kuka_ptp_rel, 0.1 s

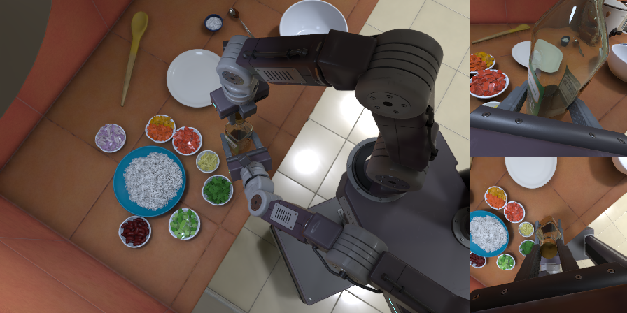R joints 46 17 110 0 52 -141, 295 -431 296, -1 0 -100, -100 -9 1, 32. L joints -58 90 49 110 34 45, 293 -445 93, -8 -86 -50, -100 9 0, 70. Torso joints 866. Camera 422 -152 1144, -9 -22 -97, -92 38 0

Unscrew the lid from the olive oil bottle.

R: GRIP(0.0)
L: GRIP(59.9)
